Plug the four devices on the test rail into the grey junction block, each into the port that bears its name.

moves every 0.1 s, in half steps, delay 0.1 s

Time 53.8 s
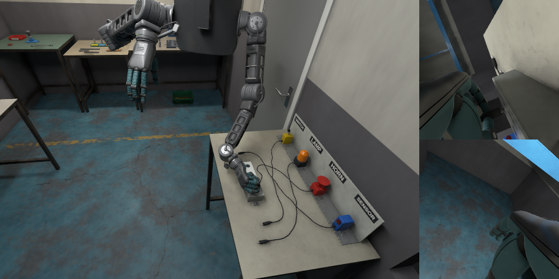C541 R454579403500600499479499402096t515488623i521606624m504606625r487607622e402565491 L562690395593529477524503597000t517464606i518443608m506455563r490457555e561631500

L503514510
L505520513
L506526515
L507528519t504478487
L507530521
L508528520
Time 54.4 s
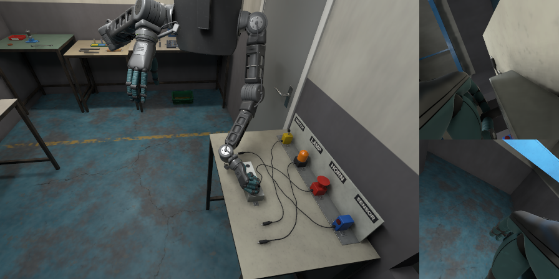C541 R454579403500600499479499402096t515488623i521606624m504606625r487607622e402565491 L562692395593529476524504597000t516464605i518442608m506455563r490457555e561631500

L510532524t505477484i506525481
L510534524
L508526520
L506518515
L503510510
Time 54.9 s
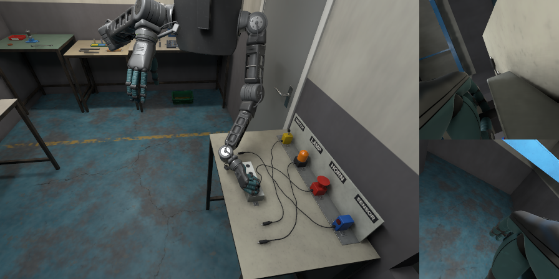C541 R454579403500600499479499402096t515488623i521606624m504606625r487607622e402565491 L562693395592529476524505597000t514463604i518442608m506455563r490457555e560631500

L500504504
L500504504
hold
hold
L499502503t503488493i503514492
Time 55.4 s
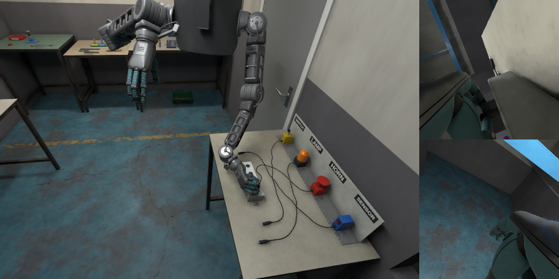C541 R454579403500600499479499402096t515488623i521606624m504606625r487607622e402565491 L562693395593529477523503597000t515463605i518442608m506455563r490457555e560631499

L498500501t499500500i500501500
Lt500502500i500498500
L496498502t500504500i500496500
L479494507t501508501i499492499m500501503r500501503
L456486511501500502500t502509502i499492499m500501506r500501505
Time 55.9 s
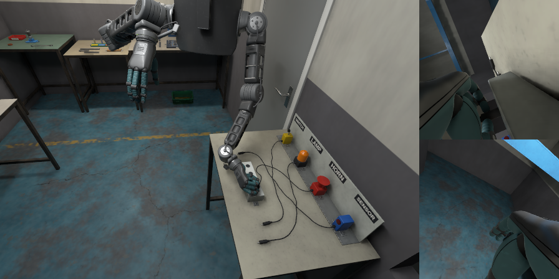C541 R454579403500600499479499402096t515488623i521606624m504606625r487607622e402565491 L561692395593529477523503597007t515469605i518437608m506456563r490457556e559631499

L447462512500498513500t502504501i499496500m500500506r500501505
L455434510500496525500m500500506r500501505
L471420513499494532500i500501500m500500505r500501505e538512530
L477428525501492536500m500500504r500501504e543510530
L480444544501492538500r500501503e536514540
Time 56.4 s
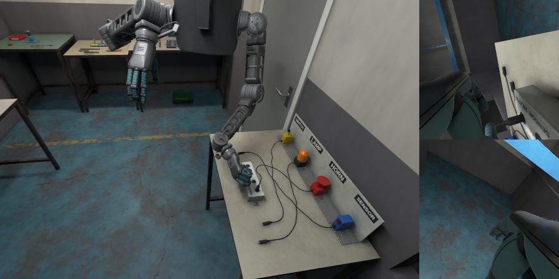C541 R454579403500600499479499402096t515488623i521606624m504606625r487607622e402565491 L550678400585548480519507598013t517473606i517433608m506456573r490459564e565634506

L480460562501492538500e527520556
L481476573501492538500m500500501
L485484575500492538500
L490490575500492538500
L489494578500492538500
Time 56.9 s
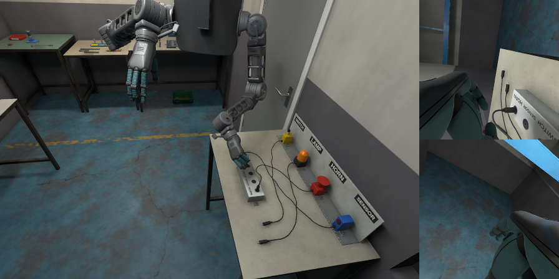C541 R454579403500600499479499402096t515488623i521606624m504606625r487607622e402565491 L546673417566574486509510599013t517473606i517433608m507456574r490460566e571638522

L489498578501492538500
L489500578501492538500
L493502578501492538500
L496508579501492538500
L502516578500492538500e530488584
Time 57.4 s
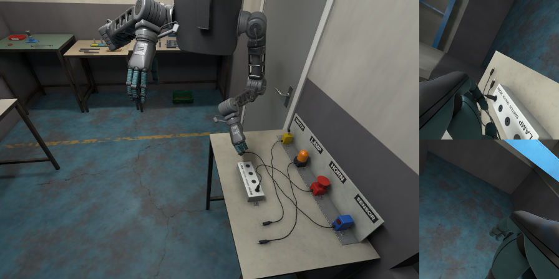C541 R454579403500600499479499402096t515488623i521606624m504606625r487607622e402565491 L543674437538592491499511599013t517473606i517433608m507456574r490460566e575639542

L507522575500492538500
L515530571502492539500
L521538566502492539500
L527546560501492538500
L531550556500492538500
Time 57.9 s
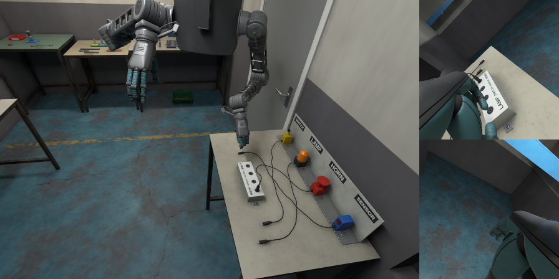C541 R454579403500600499479499402096t515488623i521606624m504606625r487607622e402565491 L546682455506600493489508599013t517473606i517433608m507456574r490460566e584633563

L534554548500492538500
L537558541501492540500
L538562534502494539500
L541560531501494538500
L540556524500494530500
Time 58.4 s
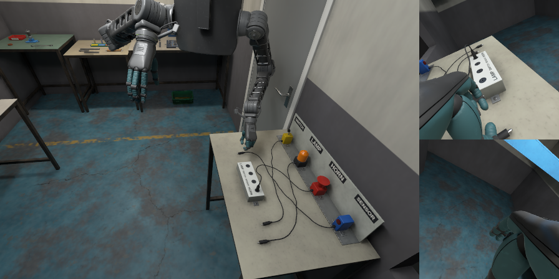C541 R454579403500600499479499402096t515488623i521606624m504606625r487607622e402565491 L554697465473596494481501598013t517473606i517433608m507456574r490460566e594624573

L537550519499494521500
L522532511499496512500
L509512504
hold
hold
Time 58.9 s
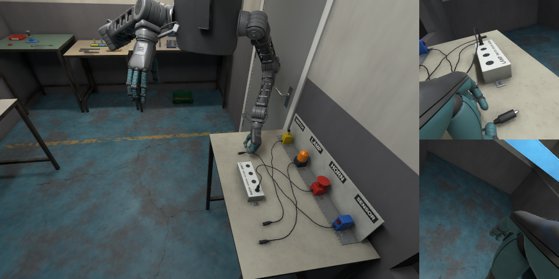C541 R454579403500600499479499402096t515488623i521606624m504606625r487607622e402565491 L558703468464593492478500598013t517473606i517433608m507456574r490460566e599621573

hold
hold
hold
L498500501
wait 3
L491508496500498500500
L481516494500496500500
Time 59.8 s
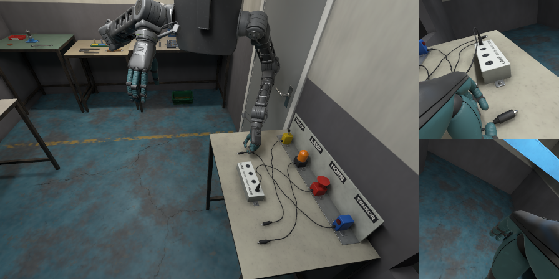C541 R454579403500600499479499402096t515488623i521606624m504606625r487607622e402565491 L558704468464593492478500597013t517473606i517433608m507456574r490460566e597622573

L474520493500494500500
L478522496500494500500
L485522497500494500500
L489522497500494500500
L495514498
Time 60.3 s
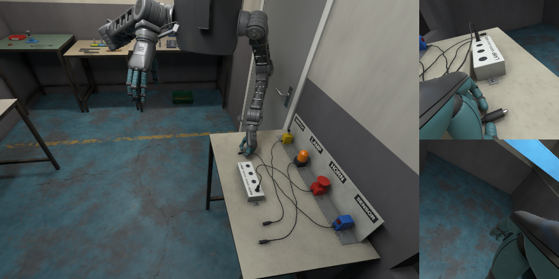C541 R454579403500600499479499402096t515488623i521606624m504606625r487607622e402565491 L553709466464593490473500596013t517473606i517433608m507456574r490460566e588627573

L497506499
hold
hold
hold
Lt501495500i501505500
hold
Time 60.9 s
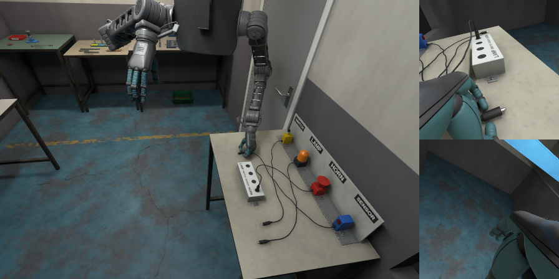C541 R454579403500600499479499402096t515488623i521606624m504606625r487607622e402565491 L552710466464593490472500596011t517472606i517434608m507456574r490460566e587627573

Lt500496500i500505500
Li500505500
Lt500499500i501505500
Lt500498500i501505500
Lt500501499i500501499
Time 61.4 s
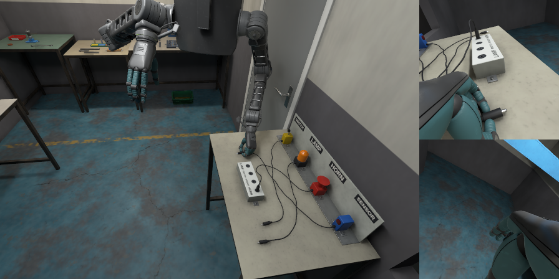C541 R454579403500600499479499402096t515488623i521606624m504606625r487607622e402565491 L552710466464593490472500596003t518468607i519441608m507456574r490460566e587627573

Lt501491495i502509494m500500498r500500499
Lt503481488i504518487m500500497r500500497
Lt504475484i505522483m500500497
L500488500i504521484m500500497r500500497
L503466501501502497500t503475485i505523484m500500497r500500497
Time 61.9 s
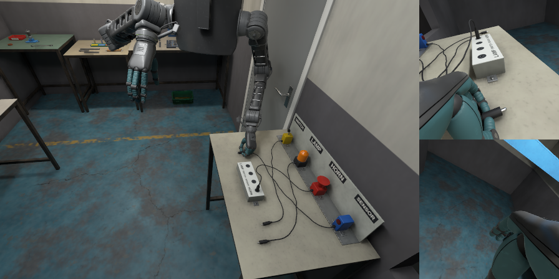C541 R454579403500600499479499402096t515488623i521606624m504606625r487607622e402565491 L552709466464593490472500596000t518465605i519443606m507456571r490460563e587627574

L504446498500504487500m500500497e509488513
L504434495500506473500t503476484m500500497r500500497
L503432489500508466500
L502434483500510462500i505524482m500500497r500499497
L505438475501510459500
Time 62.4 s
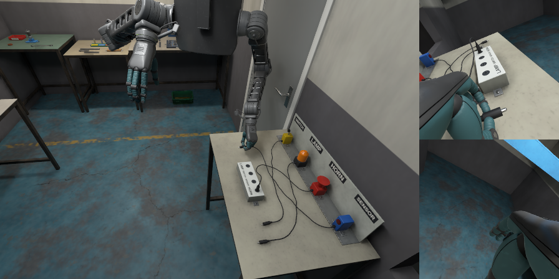C541 R454579403500600499479499402096t515488623i521606624m504606625r487607622e402565491 L555694464485598492478505597000t518465606i519443608m507456566r490459558e587626576

L502442470501510459500m500500497r500499498
L502450461502510461500
L503456453502510461500
L502462447500510462500m500499499r500499499
L500470444500510462500
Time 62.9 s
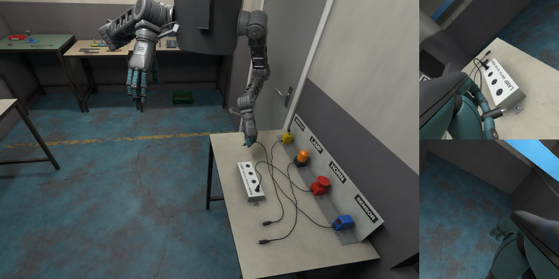C541 R454579403500600499479499402096t515488623i521606624m504606625r487607622e402565491 L557682454518598492489510599000t518465606i519443608m507456563r490458556e584632565

L500478439501510459500
L501484436501510459500
L500490435500510462500e492518423
L501496436500510462500
L500498435502510461500
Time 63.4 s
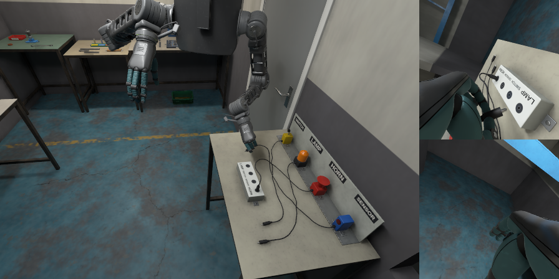C541 R454579403500600499479499402096t515488623i521606624m504606625r487607622e402565491 L558677439550586490502511599000t518465606i519443608m507455563r490457556e580637547

L498498436502510461500
L500498435500510462500
L501500436499510460500
L501502436499510460500
L501506436500510462500
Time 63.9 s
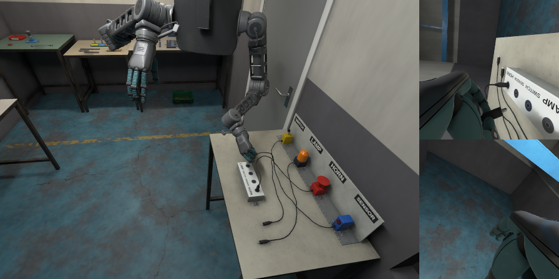C541 R454579403500600499479499402096t515488623i521606624m504606625r487607622e402565491 L558676422575564485513508599000t518465606i519443608m507455563r490457556e576638529

L504514439501510463500
L506524443502510461500t504474482i506525481r500499500
L509538452501508463500
L512550467501508472500
L513546482501506484500
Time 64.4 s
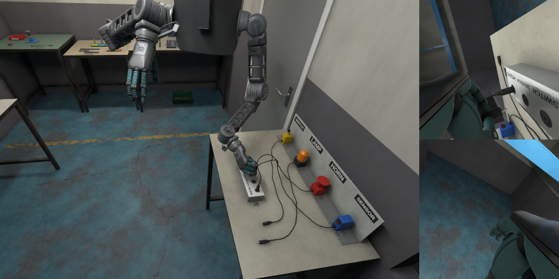C541 R454579403500600499479499402096t515488623i521606624m504606625r487607622e402565491 L560683409590538479522501597000t518464606i518443608m507455563r490457556e571636515

L508526494501504493500
hold
L500500500500500500500
hold
hold
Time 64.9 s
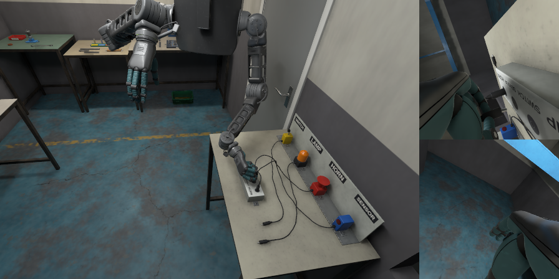C541 R454579403500600499479499402096t515488623i521606624m504606625r487607622e402565491 L561686408591535478524500597000t518464606i518443608m507455563r490457556e570636514

hold
hold
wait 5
L497506499
L496512497499500498500
L494514497
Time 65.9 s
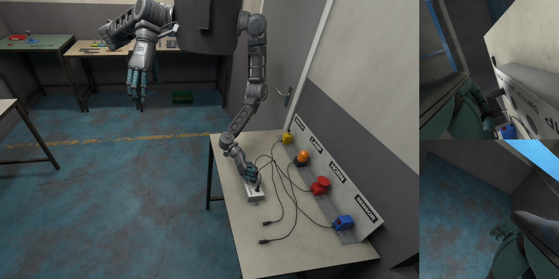C541 R454579403500600499479499402096t515488623i521606624m504606625r487607622e402565491 L561687408591534478524500597000t518464606i518443608m507455563r490457556e569636514

L495514496497500499500
L496512497
L499510498
L500508500
L501510502
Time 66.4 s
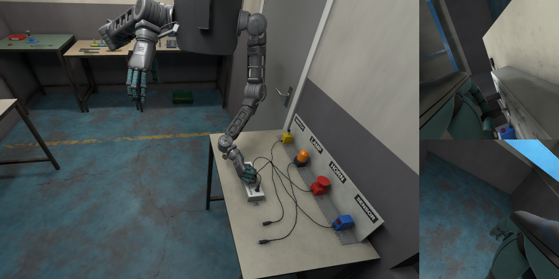C541 R454579403500600499479499402096t515488623i521606624m504606625r487607622e402565491 L561690407591533477524501597000t518464606i518443608m507455563r490457556e567636512

L500512504
L501512506
L501510506
hold
hold
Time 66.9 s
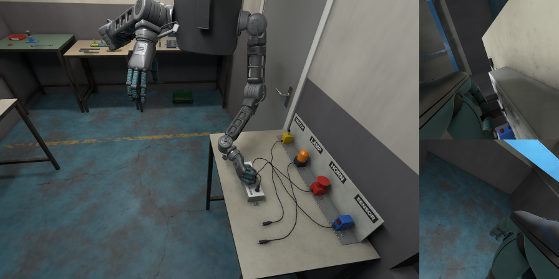C541 R454579403500600499479499402096t515488623i521606624m504606625r487607622e402565491 L560691407591534477524502597000t517464606i518443608m507455563r490457556e567636512

hold
hold
L503514510
L504520512
L506524515
L507526517
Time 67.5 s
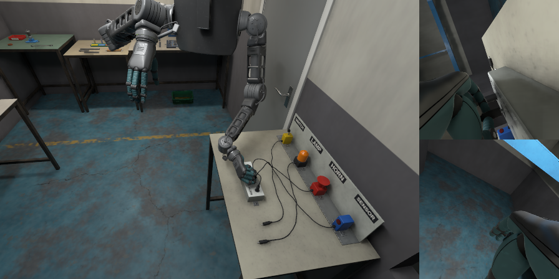C541 R454579403500600499479499402096t515488623i521606624m504606625r487607622e402565491 L561691407591534477524503597000t517464606i518443608m507455563r490457556e567636512

L506528520
L507526519
L508530520
L509532522
L507524517
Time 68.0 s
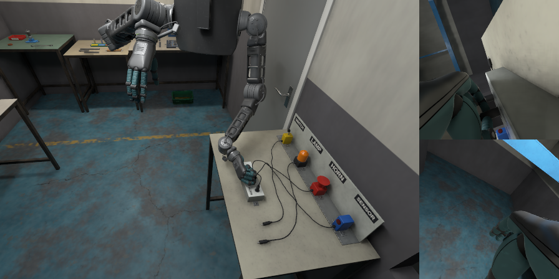C541 R454579403500600499479499402096t515488623i521606624m504606625r487607622e402565491 L561693408591534476524504597000t515463605i518441608m507455563r490457556e567636513

L504516512
L503508505
L501502502
L501502502
hold
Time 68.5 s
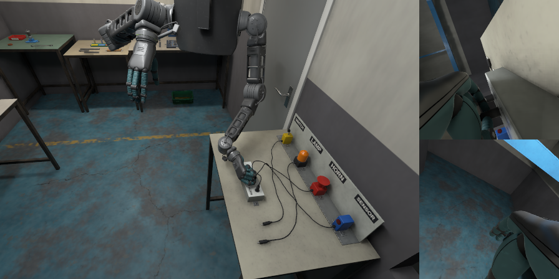C541 R454579403500600499479499402096t515488623i521606624m504606625r487607622e402565491 L561693408591534477524502597000t516463605i518442608m507455563r490457556e566636512

hold
L501502502t505478486i506524483m500500501r500501501
L500500500t503489494i503513491m500501505r500502504
Lt502503500i500498498m500501509r500501505
L498500501t501509501i499492500m500499507r500502507
L480496506t501510501i499491500m500500502r500502507
L460486510t500508501i499492500m500500502r500501505
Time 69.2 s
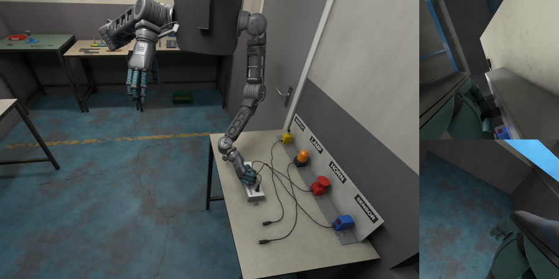C541 R454579403500600499479499402096t515488623i521606624m504606625r487607622e402565491 L560692408591534477524501597008t517469606i518437607m507456571r490459563e566636512

L451458510t500502500i500498500m500501503e493502504
L457430509e509500504
L468408508e517500507
L476402506i500501500e515502508
L479404504
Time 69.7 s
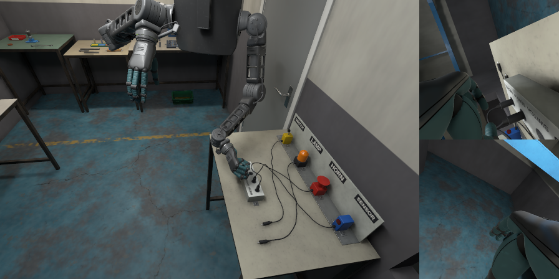C541 R454579403500600499479499402096t515488623i521606624m504606625r487607622e402565491 L550678410591534477524501597013t518473606i517433608m507457574r490460566e567636514

L483418502499500498500
L489450501
hold
L500498500
hold
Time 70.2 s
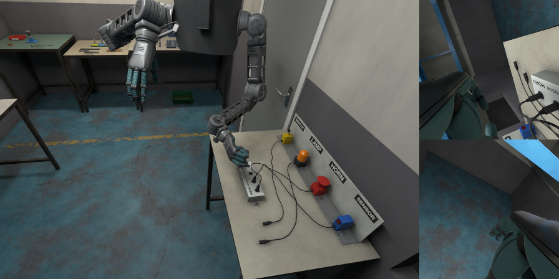C541 R454579403500600499479499402096t515488623i521606624m504606625r487607622e402565491 L548664410591533477524502597013t517473606i517433608m507457574r490460566e568636514

hold
B500500497
B501501489
L500500500 B503502476
B506502463
B508503450
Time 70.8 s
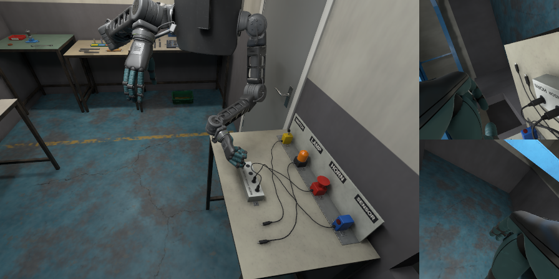C541 R448579404500600499475499403096t515488623i521606624m504606625r487607622e398565495 L542664408591533473528502596013t517473606i517433608m507457574r490460566e565636509

B510504440
B511505431
B512507425
B512508419
B513508417
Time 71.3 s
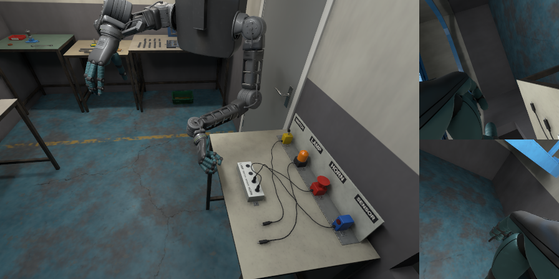C541 R415579414500600499454499411096t515488623i521606624m504606625r487607622e387565515 L507664397582533454549502587013t517473606i517433608m507457574r490460566e552636489

B512509416
B511510419
B509509423
B508509429
B507508437
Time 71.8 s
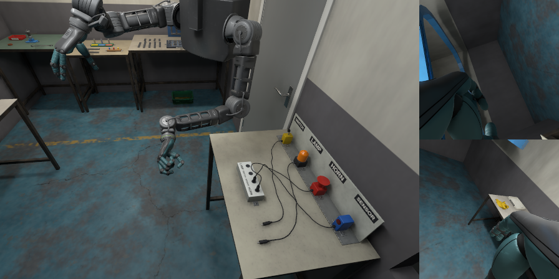C541 R380579437499600499431499428096t515488623i521606624m504606625r487607622e382565541 L463664394566533433571502570013t517473606i517433608m507457574r490460566e533636470

B506507447
B504506459
B502504471
B501502485
hold
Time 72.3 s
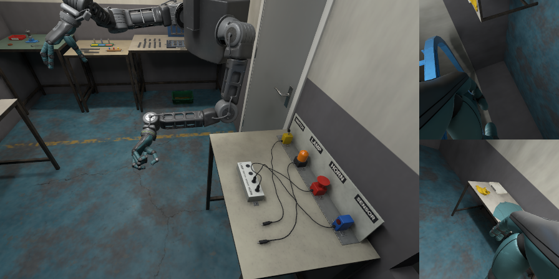C541 R365579453500600499421499439096t515488623i521606624m504606625r487607622e382565554 L441664398555533423581502559013t517473606i517433608m507457574r490460566e523636463

hold
hold
hold
hold
L504500500
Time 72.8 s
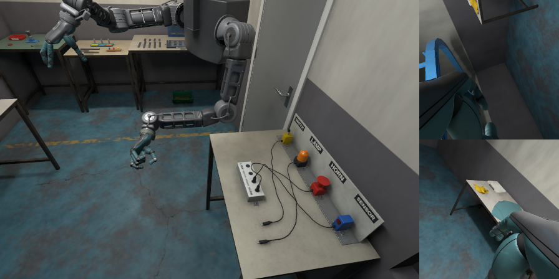C541 R365579454499600500420499439096t515488623i521606624m504606625r487607622e382565554 L441664398555533423581502558013t517473606i517433608m507457574r490460566e523636464

L528500492503496505500
L554502483505492513500
L582504475508488523500
L596504473510484528500
L601502470512482532500
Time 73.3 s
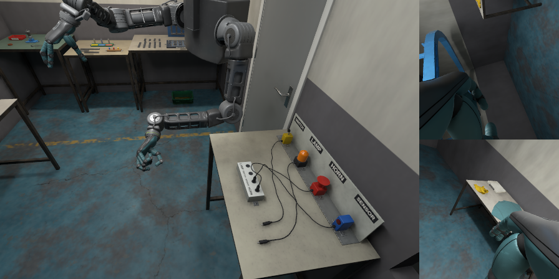C541 R365579454499600500420499439096t515488623i521606624m504606625r487607622e382565554 L453665395555542428577508563013t517473606i517433608m507457574r490460566e536637464

L601502470510482533500
L601504470510482533500
L602504472512480532500
L601504470513480534500
L601504470513480534500e575478515
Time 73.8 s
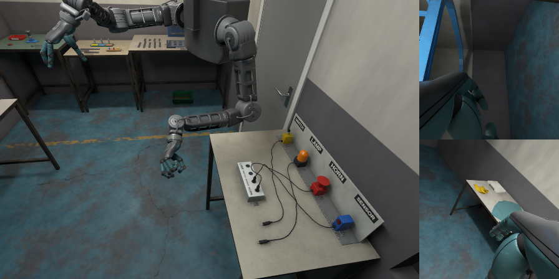C541 R365579454499600500420499439096t515488623i521606624m504606625r487607622e382565554 L478667388550565443561520576013t517473606i517433608m507457574r490460566e556634468

L601504470510482533500
L601504470510482533500
L601506470512482532500
L601504470512482532500
L601504470512482532500
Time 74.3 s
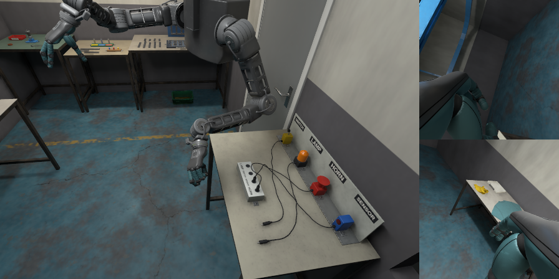C541 R365579454499600500420499439096t515488623i521606624m504606625r487607622e382565554 L503669380537583458541526587013t517473606i517433608m507457574r490460566e573628473

L601504470512480532500
L601506470512480532500e548472523
L600508471510482533500e546470519
L602514472510482533500
L601520472512482532500
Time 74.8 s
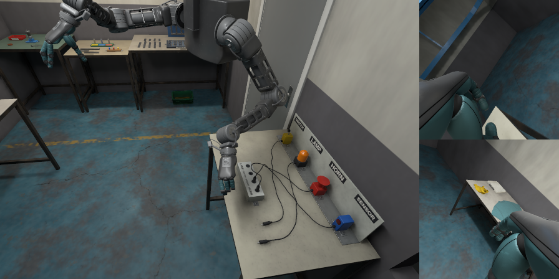C541 R365579454499600500420499439096t515488623i521606624m504606625r487607622e382565554 L528671373517594471519525595013t517473606i517433608m507457574r490460566e585621479

L599528473512482532500
L596536473512482532500
L594546476513480534500
L588552479511480535500
L585560481510480533500e520472478
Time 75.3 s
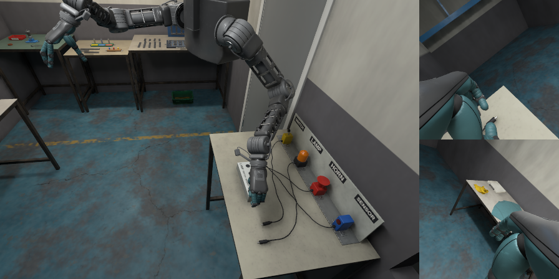C541 R365579454499600500420499439096t515488623i521606624m504606625r487607622e382565554 L552680367493598483497516599013t517473606i517433608m507457574r490460566e591615479

L579568484512482532500e519470463
L573574485512482532500e517468451
L568578487512482532500e512466437
L555570489508486525500e507462431
L545554490506490515500e502462431
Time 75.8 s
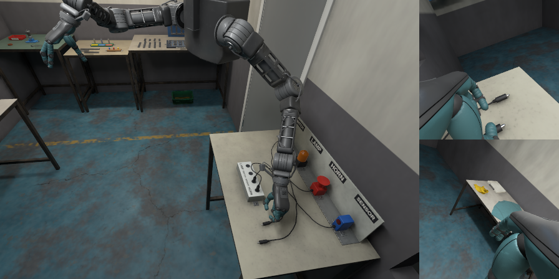C541 R365579454499600500420499439096t515488623i521606624m504606625r487607622e382565554 L569698364468594490479503598013t517473606i517433608m507457574r490460566e595606466

L527530495
L512512498
hold
hold
hold
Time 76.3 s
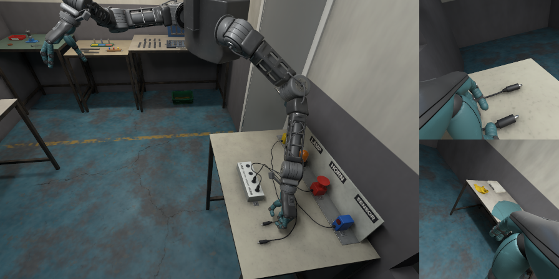C541 R365579454499600500420499439096t515488623i521606624m504606625r487607622e382565554 L574704363464593491476500597013t517473606i517433608m507457574r490460566e595602460

L489510501500498500500
L482518500
L476524501501496502500
L478522498
L486524498
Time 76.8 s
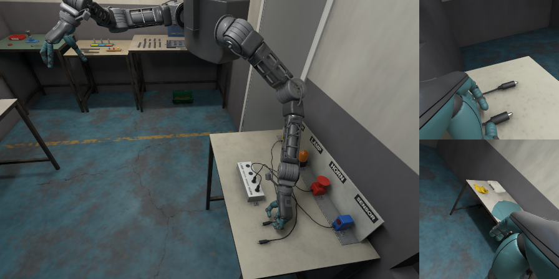C541 R365579454499600500420499439096t515488623i521606624m504606625r487607622e382565554 L570707363464593491474500597013t517473606i517433608m507457574r490460566e591609462

L491524500500498500500
L496516500
hold
L500500500
hold
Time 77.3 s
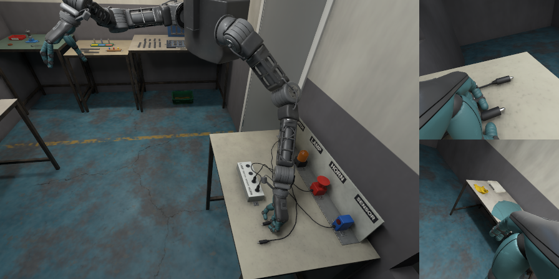C541 R365579454499600500420499439096t515488623i521606624m504606625r487607622e382565554 L568711363464593490473500596013t517473606i517433608m507457574r490460566e589611461

hold
hold
hold
L502500499
hold
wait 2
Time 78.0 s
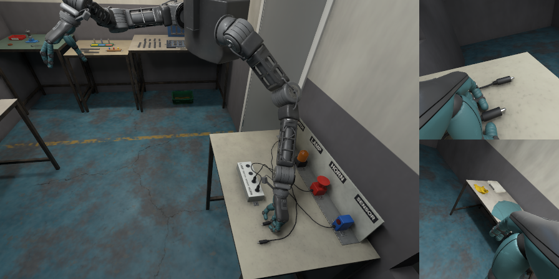C541 R365579454499600500420499439096t515488623i521606624m504606625r487607622e382565554 L568711363464593490473500596013t517473606i517433608m507457574r490460566e589611461

Lt500495500i500505500
hold
Li501505500
Lt500498500i501505500
Li501505500
Lt500498500i500505500
